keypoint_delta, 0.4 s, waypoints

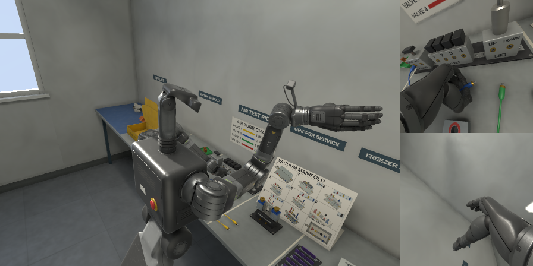R 479 194 632, 99 -10 10, 8 -21 -97, 96, tips 15 -12 123, 21 106 124, 4 106 125, -13 107 122, -28 104 102. L 189 914 1206, 22 97 -11, -48 0 -88, 0, tips 18 -37 105, 19 -57 107, 7 -44 64, -10 -41 57, -21 -41 52. Base. Camera 924, 1 41 91, 100 -3 0

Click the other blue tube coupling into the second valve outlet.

R500500500499500500499500499 L488449504519497510510497513t504475482i506525480m500499500r499499500l500499499 B500500500
